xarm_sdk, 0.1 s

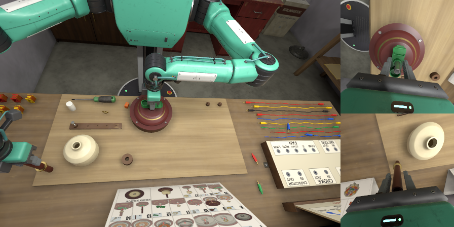R 715 -381 140, 0 0 -100, 0 100 0, 36. L 469 4 114, 1 -1 -100, 100 1 1, 33. Base. Camera 848 -26 694, -49 16 -86, 6 99 15
right.set_servo_cartesian([715.0, -380.7, 140.2, -179.8, 0.1, -179.7])
right.set_gripper_position(281)
left.set_servo_cartesian([468.6, 4.0, 114.3, 179.4, 0.3, 90.4])
left.set_gripper_position(257)
base.move(0.0, 0.0, 0.0)

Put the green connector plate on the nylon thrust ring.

right.set_servo_cartesian([714.6, -380.4, 139.8, -179.8, 0.1, -179.7])
right.set_gripper_position(103)
left.set_servo_cartesian([468.1, 4.4, 114.5, 179.4, 0.2, 90.4])
left.set_gripper_position(373)
